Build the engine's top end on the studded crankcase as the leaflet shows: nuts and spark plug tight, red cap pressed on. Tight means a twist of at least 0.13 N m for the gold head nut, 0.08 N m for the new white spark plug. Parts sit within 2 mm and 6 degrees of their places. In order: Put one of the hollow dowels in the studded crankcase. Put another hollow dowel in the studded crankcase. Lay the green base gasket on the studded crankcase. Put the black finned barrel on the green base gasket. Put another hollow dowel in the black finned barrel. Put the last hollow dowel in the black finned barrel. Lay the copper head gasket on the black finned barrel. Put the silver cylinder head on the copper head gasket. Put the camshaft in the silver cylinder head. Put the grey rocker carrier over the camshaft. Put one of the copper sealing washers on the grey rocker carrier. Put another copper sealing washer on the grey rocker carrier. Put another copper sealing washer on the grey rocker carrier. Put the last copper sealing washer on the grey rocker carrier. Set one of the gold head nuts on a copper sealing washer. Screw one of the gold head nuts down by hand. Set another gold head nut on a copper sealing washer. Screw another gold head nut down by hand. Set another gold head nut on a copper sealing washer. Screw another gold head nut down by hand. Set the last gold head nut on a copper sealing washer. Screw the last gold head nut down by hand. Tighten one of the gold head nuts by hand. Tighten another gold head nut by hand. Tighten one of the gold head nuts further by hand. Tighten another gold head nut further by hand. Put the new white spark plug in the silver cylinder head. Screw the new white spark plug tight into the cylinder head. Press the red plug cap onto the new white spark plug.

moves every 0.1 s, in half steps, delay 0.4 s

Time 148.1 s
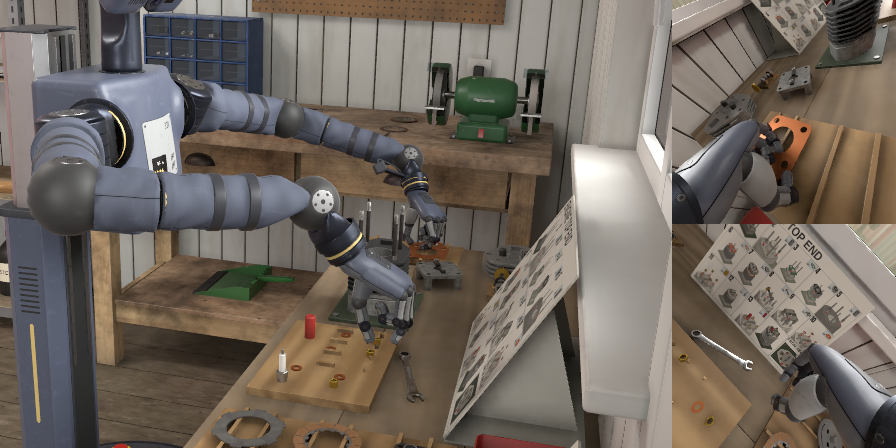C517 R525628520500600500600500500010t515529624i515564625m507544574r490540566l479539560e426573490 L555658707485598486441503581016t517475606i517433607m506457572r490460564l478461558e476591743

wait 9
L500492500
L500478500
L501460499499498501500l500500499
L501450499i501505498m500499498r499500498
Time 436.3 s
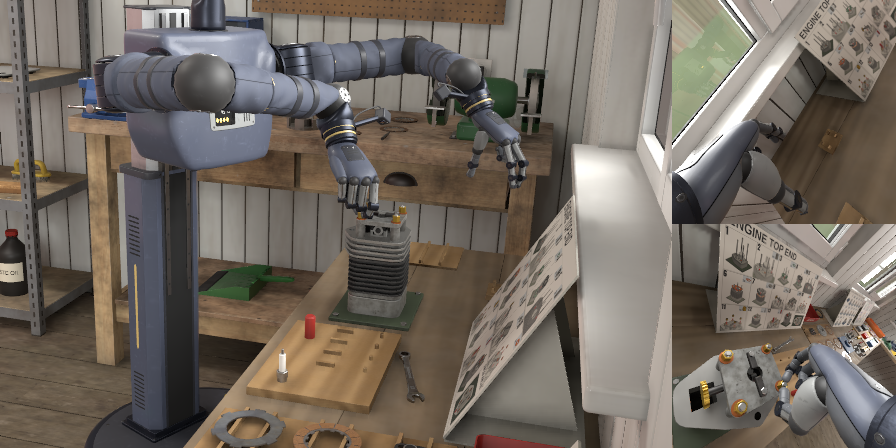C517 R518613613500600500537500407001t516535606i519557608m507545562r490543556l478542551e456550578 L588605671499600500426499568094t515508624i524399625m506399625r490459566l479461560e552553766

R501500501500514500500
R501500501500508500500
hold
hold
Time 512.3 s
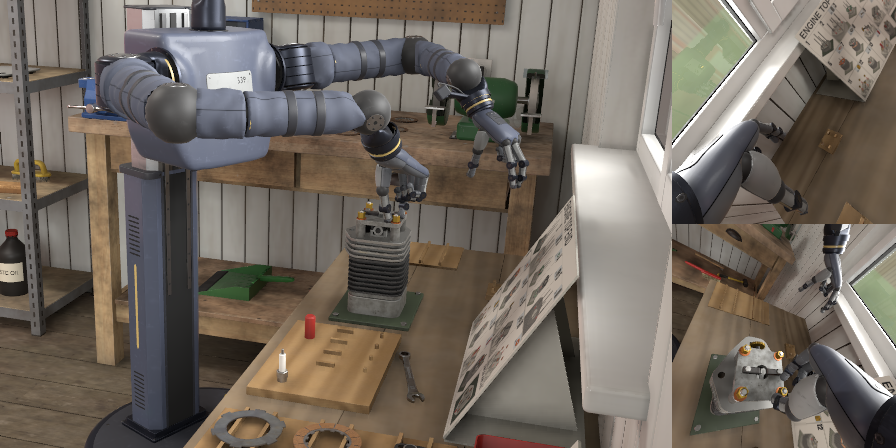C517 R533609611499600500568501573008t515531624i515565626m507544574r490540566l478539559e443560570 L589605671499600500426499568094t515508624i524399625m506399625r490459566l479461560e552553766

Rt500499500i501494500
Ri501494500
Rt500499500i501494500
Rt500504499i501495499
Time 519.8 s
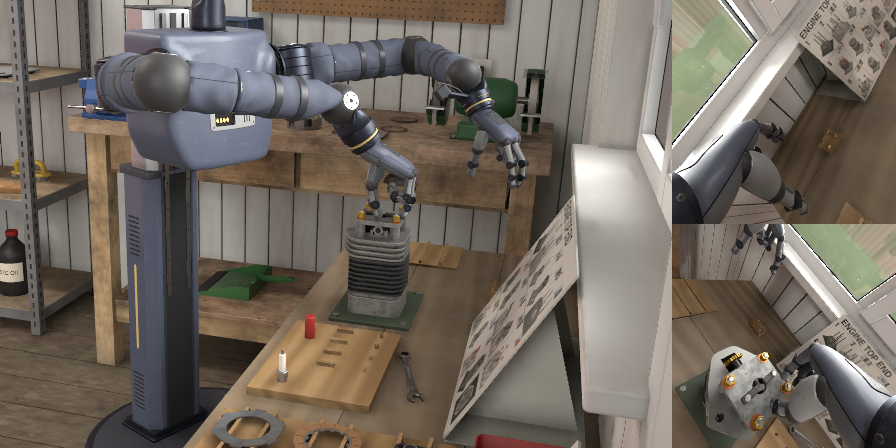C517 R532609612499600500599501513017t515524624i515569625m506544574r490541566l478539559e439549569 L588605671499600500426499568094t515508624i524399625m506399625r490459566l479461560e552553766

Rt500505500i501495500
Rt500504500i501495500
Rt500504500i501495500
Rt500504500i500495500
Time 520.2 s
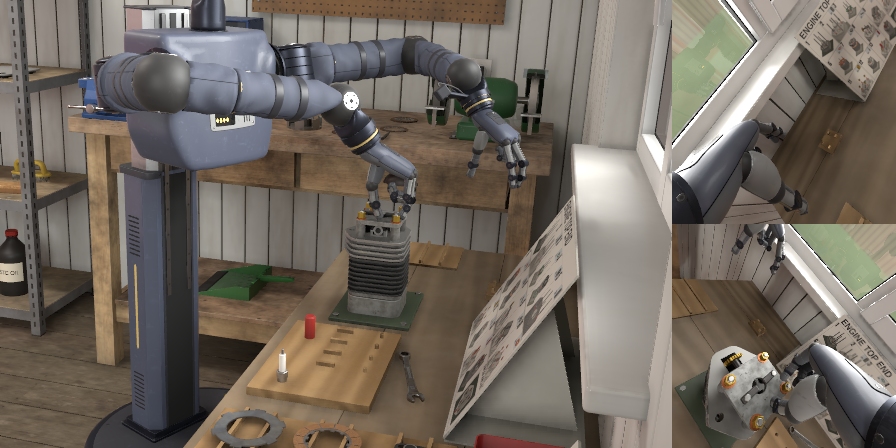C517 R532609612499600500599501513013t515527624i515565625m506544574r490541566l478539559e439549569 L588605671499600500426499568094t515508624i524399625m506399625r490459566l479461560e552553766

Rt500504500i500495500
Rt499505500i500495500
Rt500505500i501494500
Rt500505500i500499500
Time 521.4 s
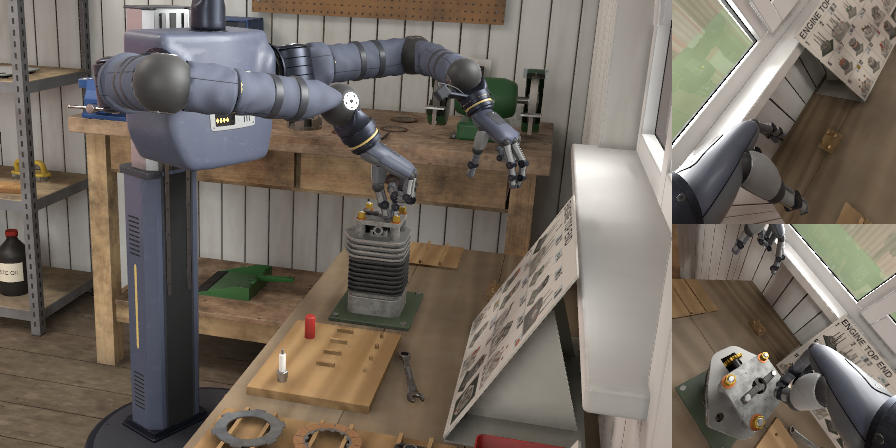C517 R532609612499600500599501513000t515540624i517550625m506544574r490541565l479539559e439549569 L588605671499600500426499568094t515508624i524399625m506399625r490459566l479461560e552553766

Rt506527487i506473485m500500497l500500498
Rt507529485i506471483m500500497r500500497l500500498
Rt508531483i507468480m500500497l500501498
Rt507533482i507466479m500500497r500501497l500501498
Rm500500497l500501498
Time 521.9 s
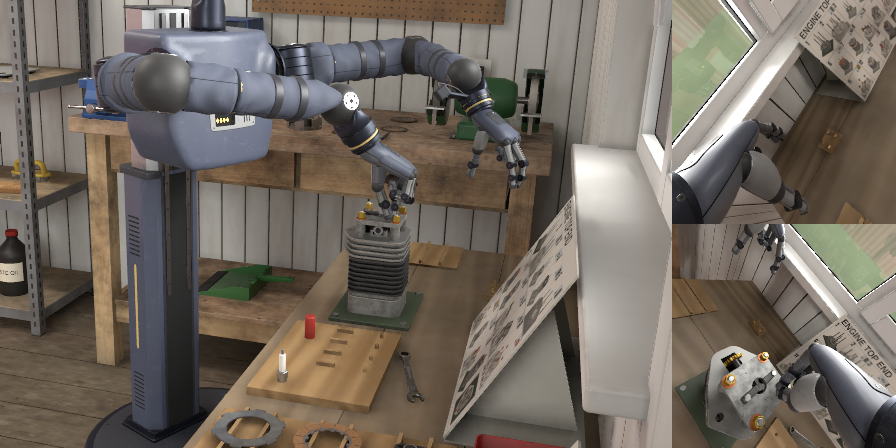C517 R532609612499600500599501513000t512543623i517549625m506544569r490540561l479539556e439549569 L588605671499600500426499568094t515508624i524399625m506399625r490459566l479461560e552553766

Rm500500497l500501498
Rm500501498r499501498
Rt508527487i505472484r499501499l500501499
Rt508526487i505473485r499502499
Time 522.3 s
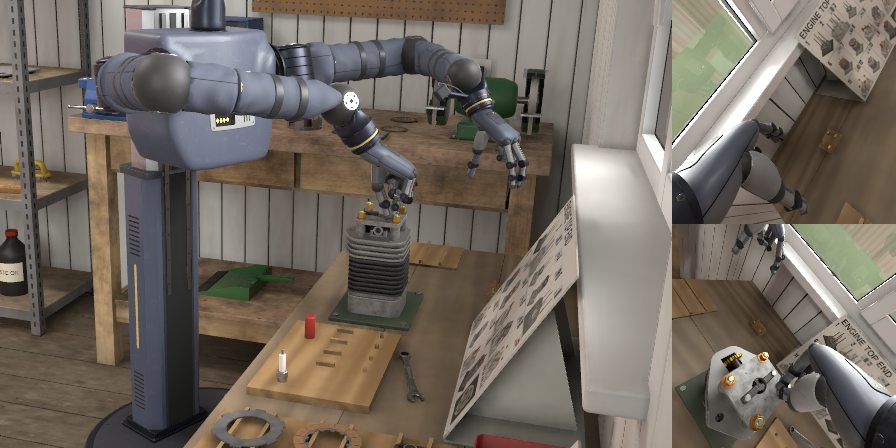C517 R532609612499600500599501513000t511543623i517549625m506544565r491541558l479540553e439549569 L588605671499600500426499568094t515508624i524399625m506399625r490459566l479461560e552553766

Rt508525488m500500501r500501500
Rt508526487
Rt508525488i505473485l500500501
Rr500500501
Rt507526487
Ri505472484
Rt508527487
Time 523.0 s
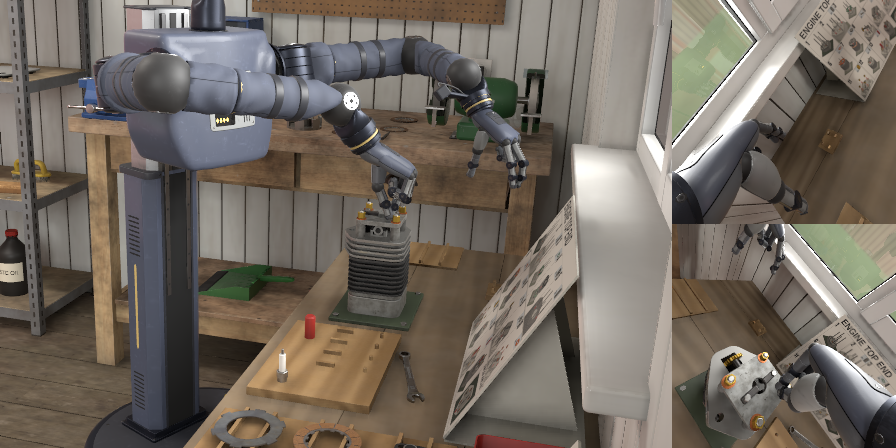C517 R532609612499600500599501513000t511543623i517549625m506545564r490543557l478542552e439549569 L588605671499600500426499568094t515508624i524399625m506399625r490459566l479461560e552553766

hold
hold
Rt508526487
Ri505473485
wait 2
R500500500500502500500t508525488i505474485
R499500501500506500500i505474486
R499500501500508500500t508526487i505473484
R500500500500508500500t509532482i507467479r500500499
R500500500500508500500m500500499l501500499
R500498500500508500500t510531483i507468479
R506496500500506500500t510526486i504485489r500501499
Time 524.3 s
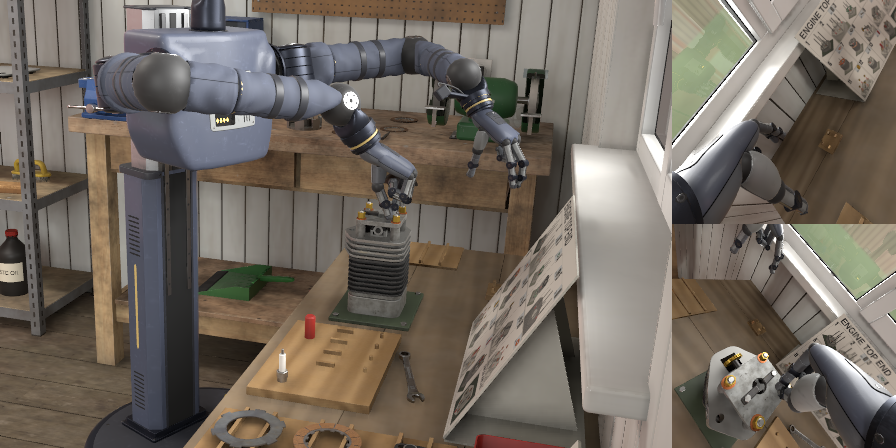C517 R532609612499600500599501510000t510543623i517548625m506545564r490543557l478542552e439549569 L588605671499600500426499568094t515508624i524399625m506399625r490459566l479461560e552553766

R507496501500506500500
R506496500499508499500
R504496498499508499500
R504496498500508500500i504484488
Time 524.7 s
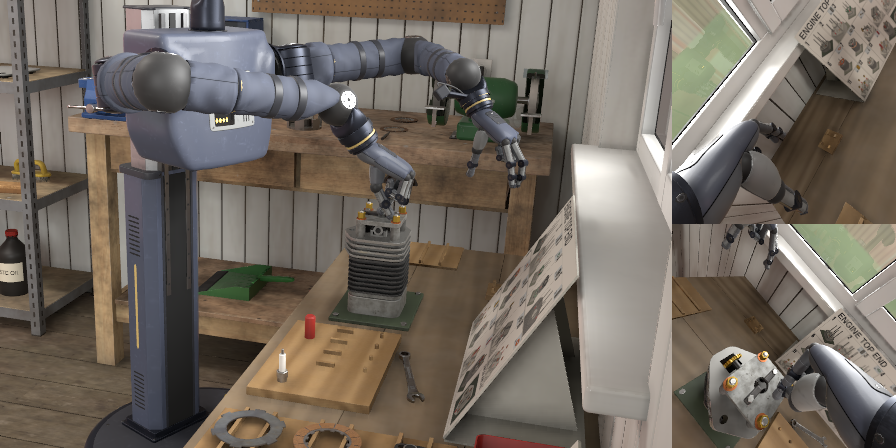C517 R531610612499600500600501504000t509550620i520532617m506545563r490542557l478542551e440549569 L588604671499600500426499568094t515508624i524399625m506399625r490459566l479461560e552553766

R506496500500506500500
R506496500499506499500
R504496498500508497500
R503496500501508499500
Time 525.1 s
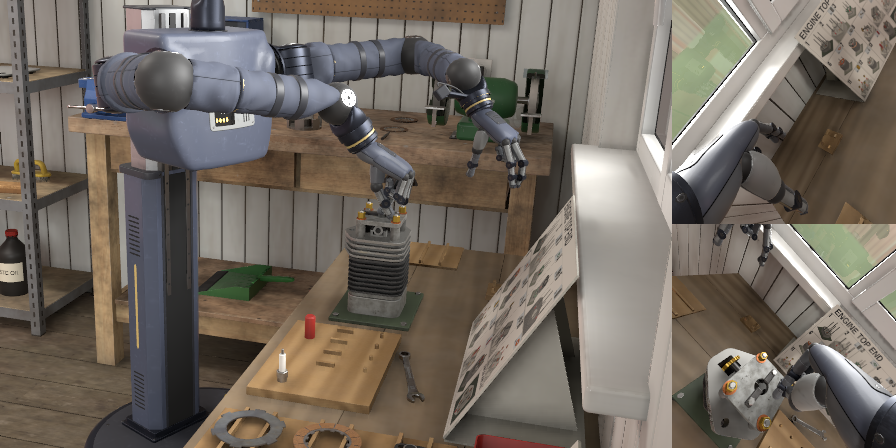C517 R531610612498600500600502499000t509550620i520533618m506545563r490543556l479542551e440548569 L588605671499600500426499568094t515508624i524399625m506399625r490459566l479461560e552553766

R506498500500508500500
R506498500499508499500
R504496498499506499500
R504496498500506500500
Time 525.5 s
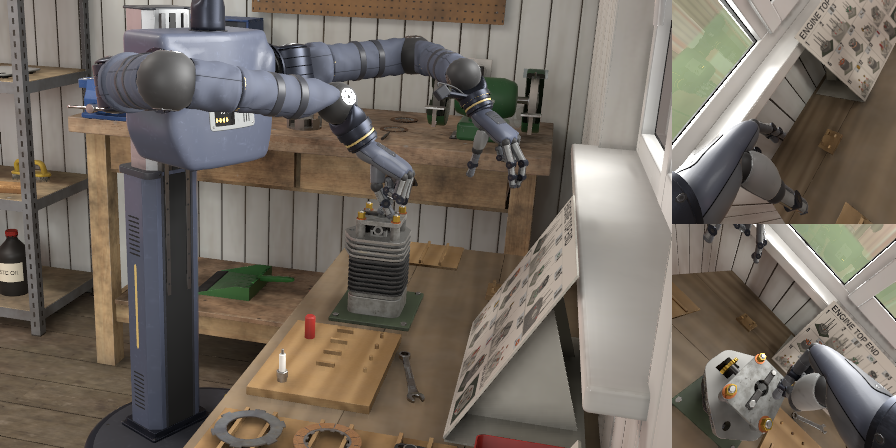C517 R531610612499600500600501493000t509550620i520533618m506545563r490543556l479542551e441548570 L588605671499600500426499568094t515508624i524399625m506399625r490459566l479461560e552553766

R504498498500508500500
R504498498499508499500
R504496498499508499500
R504496498500508500500
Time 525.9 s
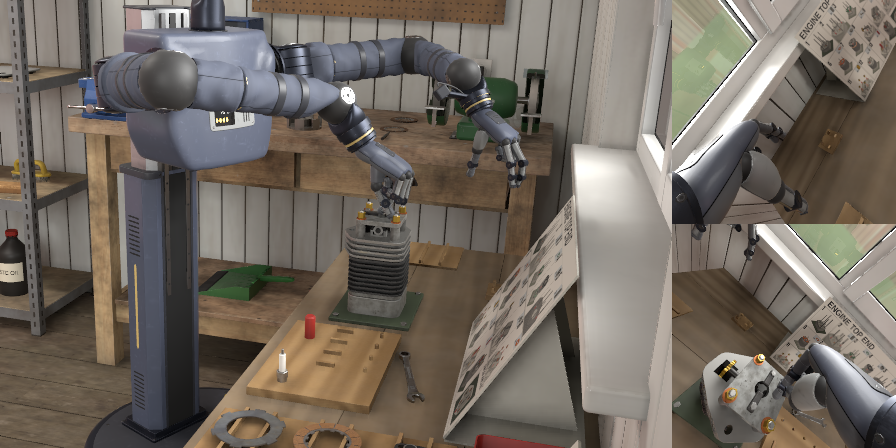C517 R531609613499600500599501487000t509551620i520533618m506545563r490543556l479542551e442548570 L588605671499600500426499568094t515508624i524399625m506399625r490459566l479461560e552553766

R504498498500508500500
R504498498500508500500
R503498500500506500500
R504496498499506499500
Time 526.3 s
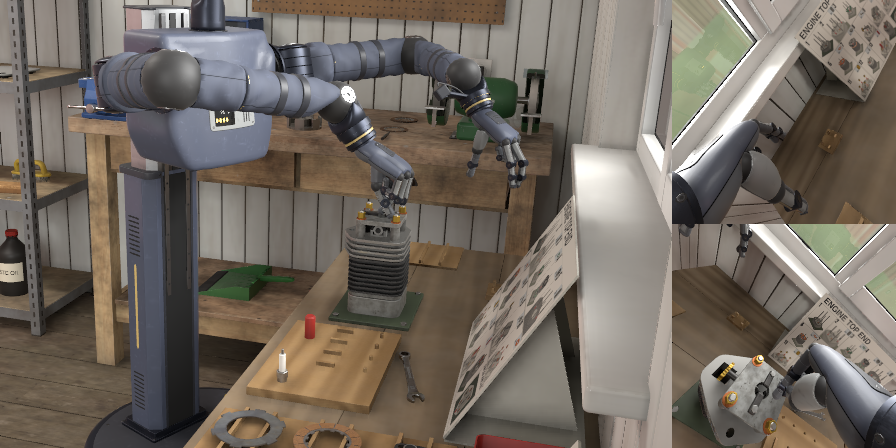C517 R531609613499600500598501481000t509551620i520533618m506545563r490543556l479542551e443548571 L588605671499600500426499568094t515508624i524399625m506399625r490459566l479461560e552553766

R504498498499506499500
hold
R503498497
hold
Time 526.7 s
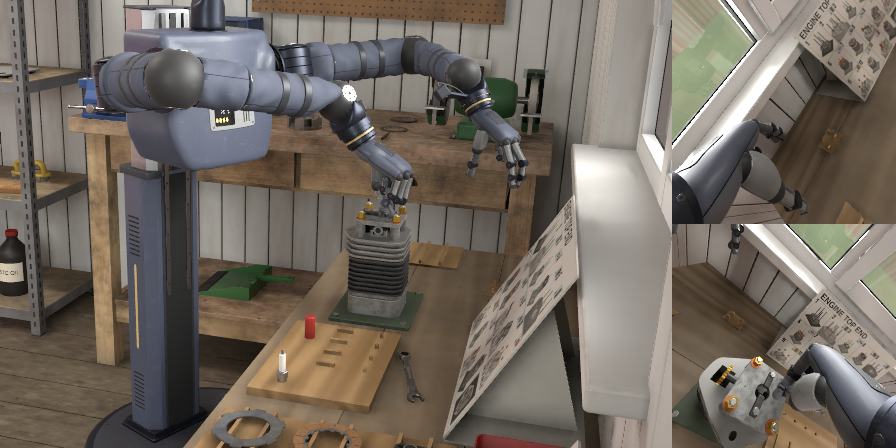C517 R531610613498600500597502476000t509551620i520533618m506545563r490543556l479542551e444548571 L588605671499600500426499568094t515508624i524399625m506399625r490459566l479461560e552553766

hold
Rt509520489i502488491
Rt507502499i499506502m500499504r500498504l500500502
Rt505482504i496525507m500497507r500496505l501497505
Rt504475505i495536508m500499506r500498505l500498505
Rt505476504i496532507m500500506l500499503
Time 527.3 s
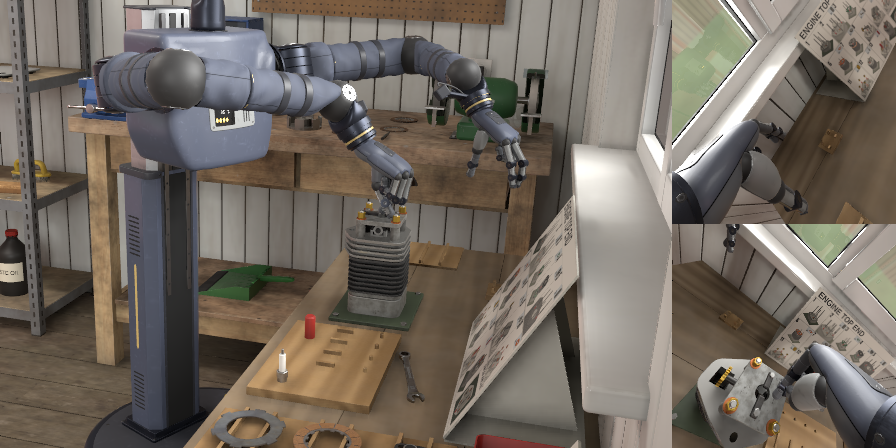C517 R531610613499600500597501474000t509551620i520533617m506545563r490543556l479542551e444548571 L588605671499600500426499568094t515508624i524399625m506399625r490459566l479461560e552553766

Rt506481504m500501505r500500502l500500502
Rt503493501i498511502m500501503r500500502l500500502
Ri499505500m500500502r500500502
Ri499501500r500500502l500500502
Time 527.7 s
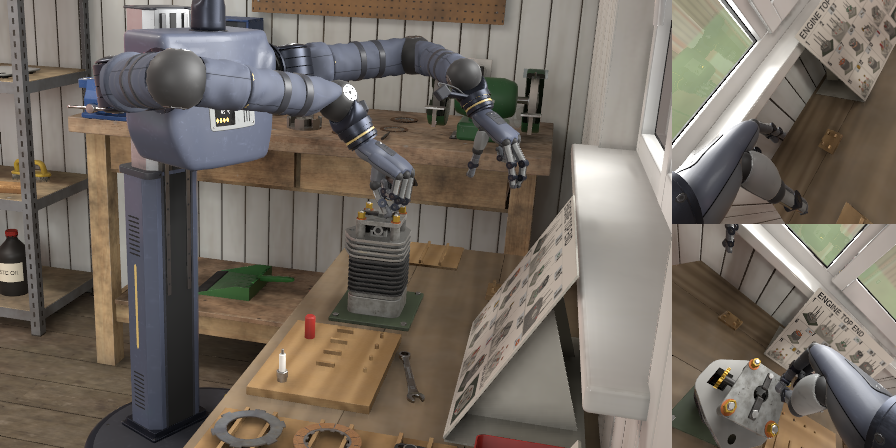C517 R532609613499600500597501474005t512532624i517559624m506543570r490540562l478540556e444548571 L588605671499600500426499568094t515508624i524399625m506399625r490459566l479461560e552553766

Rr500500502
Ri500499500r500500502
hold
hold
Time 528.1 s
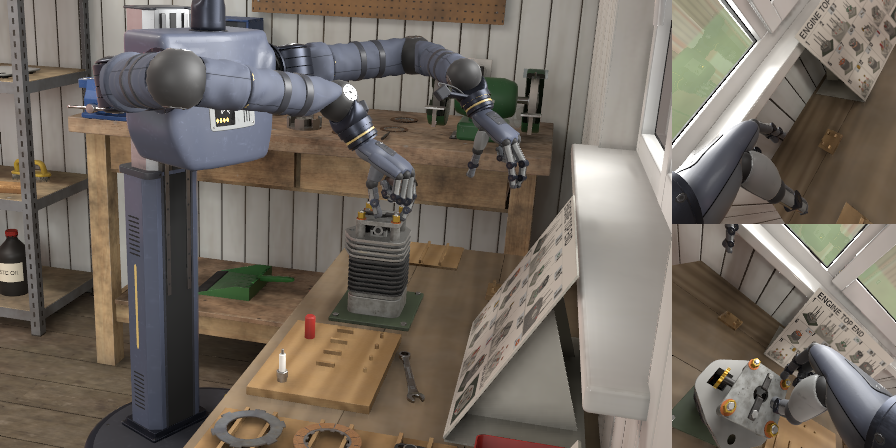C517 R532609612499600499597501474017t515524625i515569625m507543574r490540565l478539559e444548571 L588605671499600500426499568094t515508624i524399625m506399625r490459566l479461560e552553766

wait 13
R500498500500486500500
R500498500500472500500
R500500497500468500500
R498500496501468499500
R500500497503468500500
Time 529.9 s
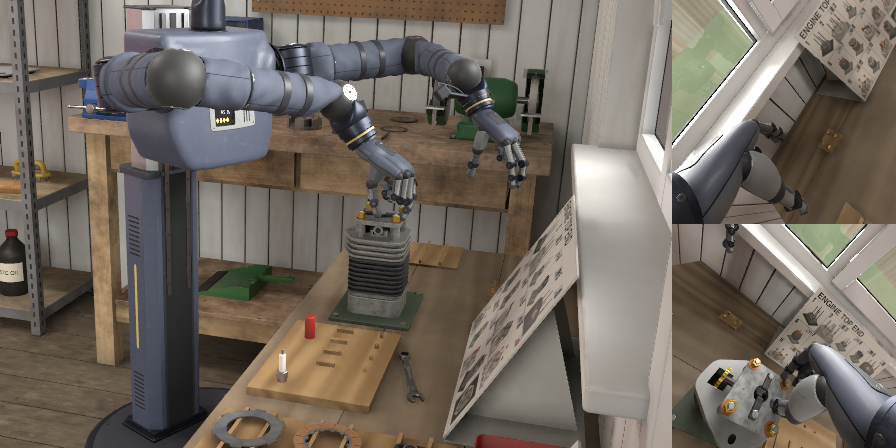C517 R532609613499600499598501478017t515524625i515569625m507543574r490540566l478539559e443548571 L588605671499600500426499568094t515508624i524399625m506399625r490459566l479461560e552553766

R500500500501470501500e493502496
R500500500500470500500
R500500497500468500500
R500500497500468500500
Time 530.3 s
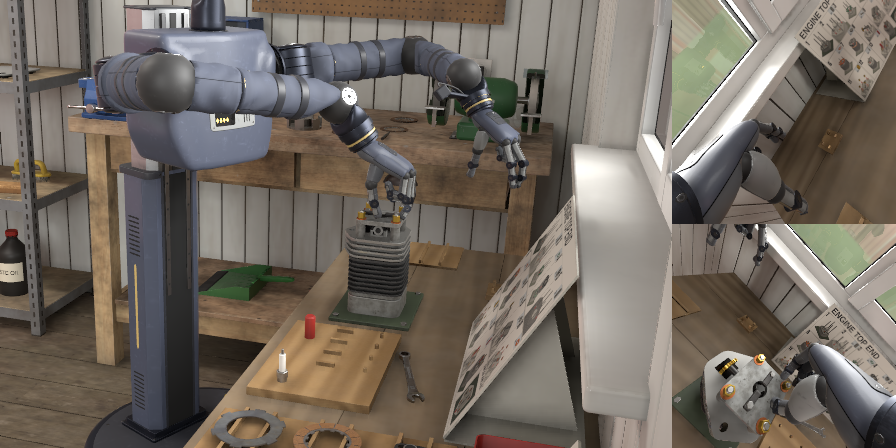C517 R532609612499600500600501503017t515524625i515569625m507543574r490540566l478539559e440550569 L588605671499600500426499568094t515508624i524399625m506399625r490459566l479461560e552553766

R501500499501468499500
R501500499500468500500
R499500499500470500500
R500500500500482500500
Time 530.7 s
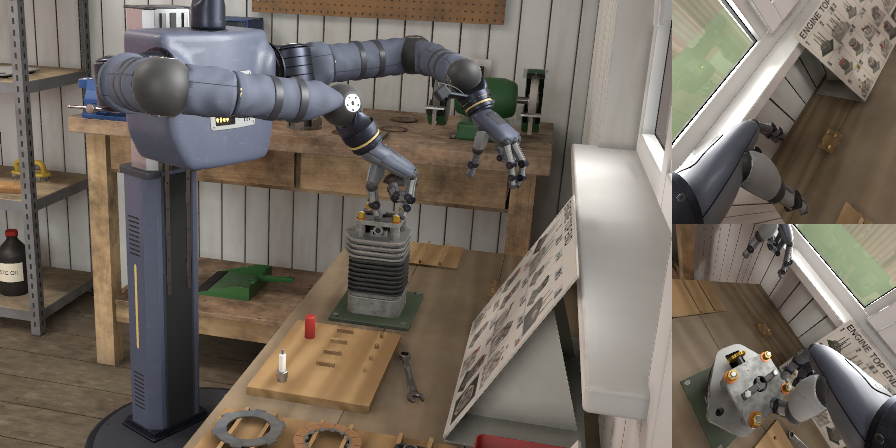C517 R532609612499600499596501527017t515524625i515569625m507543574r490540566l478539559e439551568 L588605671499600500426499568094t515508624i524399625m506399625r490459566l479461560e552553766

hold
hold
hold
R499486499e497486500
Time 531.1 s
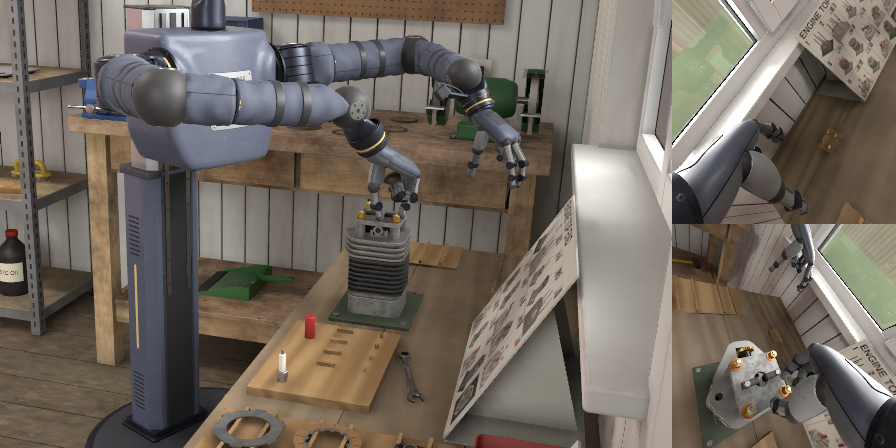C517 R532609612499600500589501546017t515524625i515569625m507543574r490540566l478539559e439555568 L588605671499600500426499568094t515508624i524399625m506399625r490459566l479461560e552553766

R499472499
R500466500
R499470501
R499482501
R500496500
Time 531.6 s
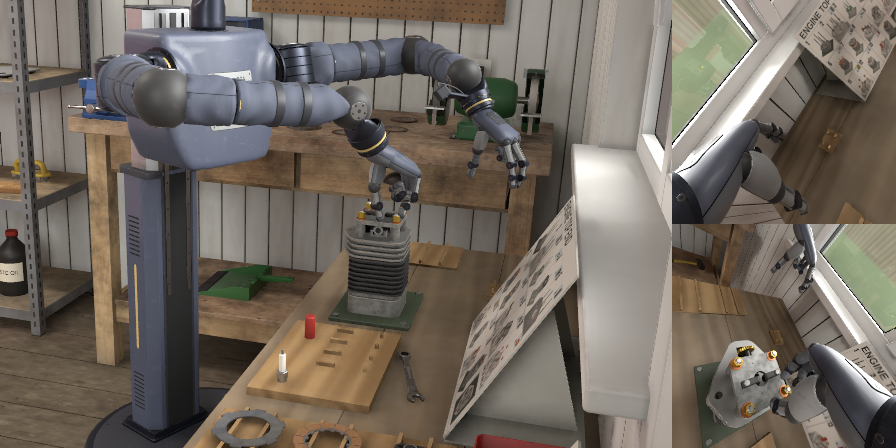C517 R532607611499600499589501546017t515524625i515569625m507543574r490540566l478539559e439552568 L588605671499600500426499568094t515508624i524399625m506399625r490459566l479461560e552553766

hold
hold
hold
Rt500497500i499505501
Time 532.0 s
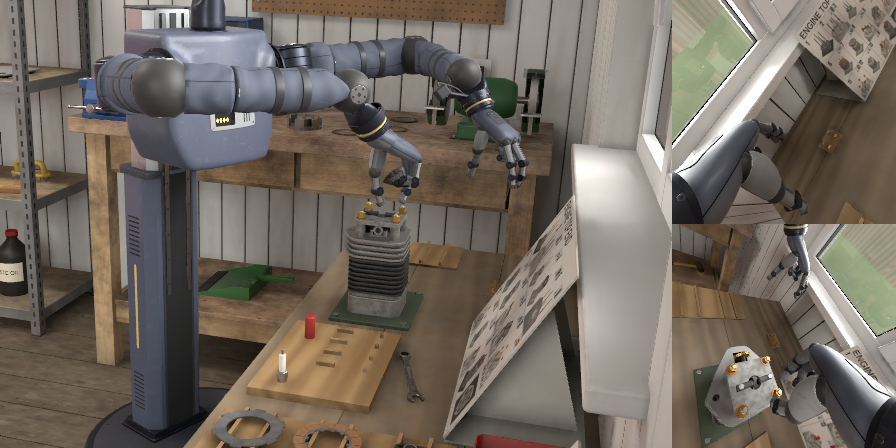C517 R532602612499600499589501546017t515524625i515569625m507543574r490540566l478539559e439551568 L588605671499600500426499568094t515508624i524399625m506399625r490459566l479461560e552553766

Rt500485502i499517502
Rt500473501i500526501
Rt501469498i501530497
Rt500477496
hold
Rt500495499
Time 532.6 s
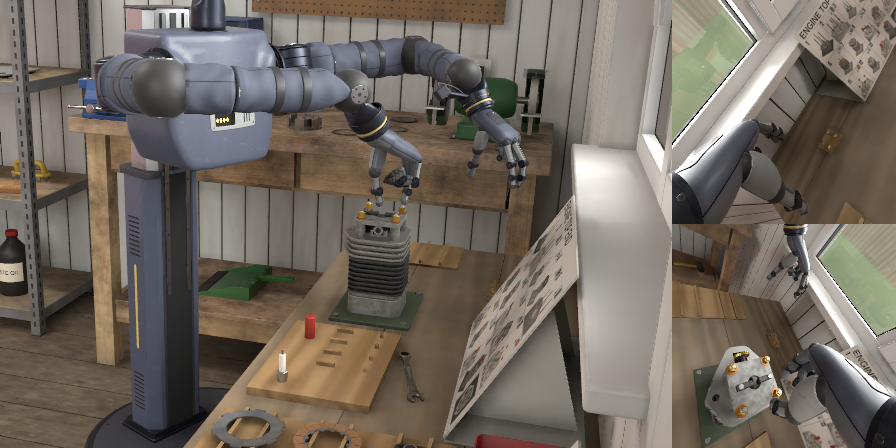C517 R532602612499600499589501546031t515516626i514580627m507543574r490540566l478539559e439551568 L588605671499600500426499568094t515508624i524399625m506399625r490459566l479461560e552553766

Ri500501500
hold
Rt500503501i500498501
R501502499500502500500t500514502i500488502
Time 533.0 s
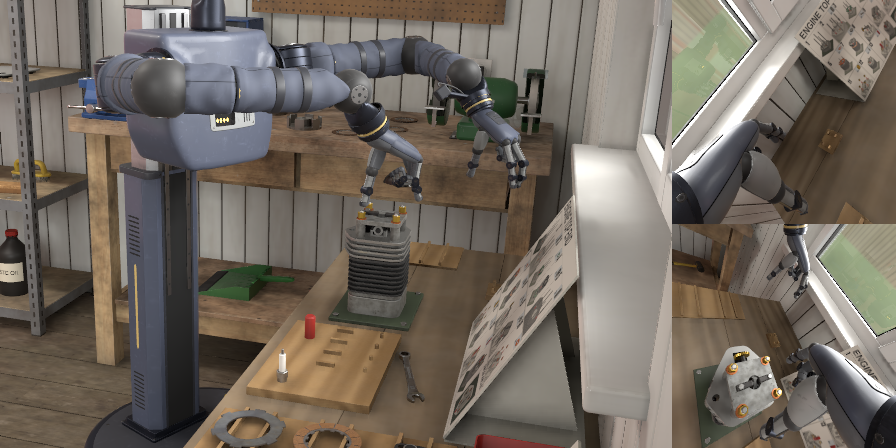C517 R532602612499600499589501546071t515488623i515605624m507543574r490540566l478539559e439551568 L588605671499600500426499568094t515508624i524399625m506399625r490459566l479461560e552553766

R501504496500508500500t500515501
R503508494501516499500t500512499i500488500
R507510493501520499500t500508494i500490492
R508512491500522500500t500509488i500489487
R507514493500524500500t501511484i501489483
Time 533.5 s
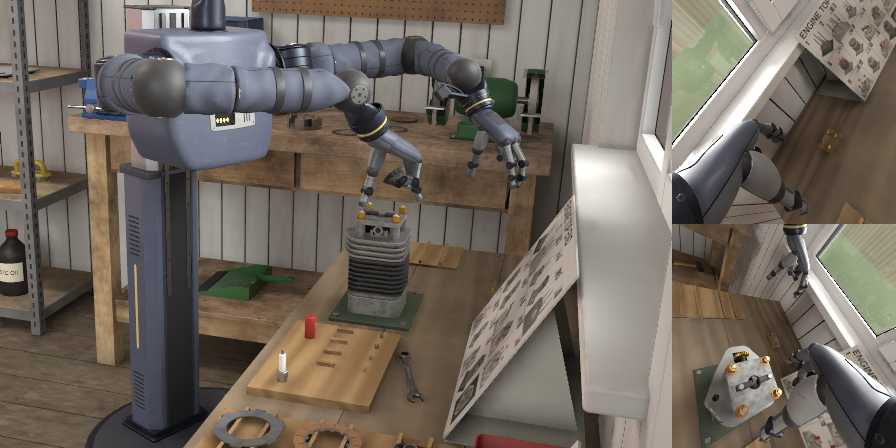C517 R532603611499600500590501544060t515496625i515598626m507543574r490540566l478539559e439551568 L588605671499600500426499568094t515508624i524399625m506399625r490459566l479461560e552553766

R497496503500494500500t501510487i501490489
Rt501512493i501490495
Rt501510497i501490499
Rt501509500i501495500
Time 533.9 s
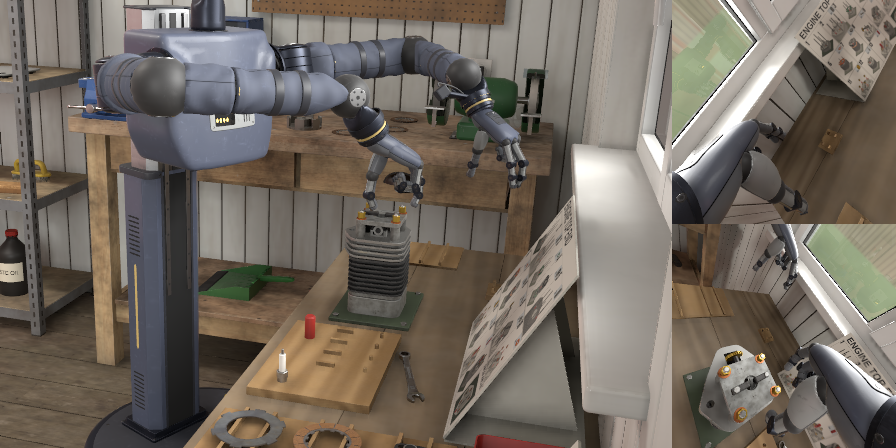C517 R534605610499600500596501530038t516510617i515582616m507543574r490540566l478539559e439550568 L588605671499600500426499568094t515508624i524399625m506399625r490459566l479461560e552553766

Rt500500499i500499499m500500499r500500499l501500499
Rt500502498i501497498m500500497r500500497l501500498
Rt499494500i500499500m500500499r500500499l501500500
Rt500502501i500496501m500500501r500500501l500500501
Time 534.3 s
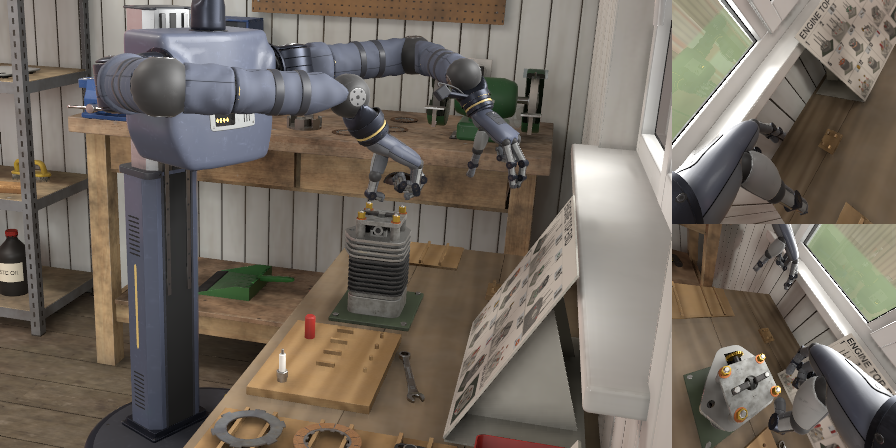C517 R533604610499600500594501534018t517523607i517570608m507543574r490540566l478539559e439550568 L588605671499600500426499568094t515508624i524399625m506399625r490459566l479461560e552553766

Rt500503501i500497501
hold
Rt501504499
Rt501505498i501494498m500500499r500500499l500500499
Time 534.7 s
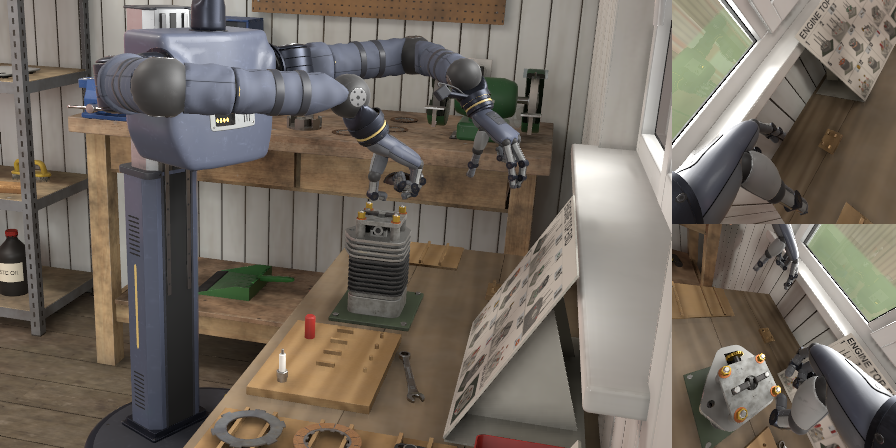C517 R533604610499600500594501534017t517523606i517568607m507543572r490540564l479539558e439550568 L588605671499600500426499568094t515508624i524399625m506399625r490459566l479461560e552553766

Rt500502500i500499500m500500501r500500501l500500501
Rt500502499i501497499m499500500r500500499l500499500
Rt500499501i500503501m500500501r500500501l500500501
hold
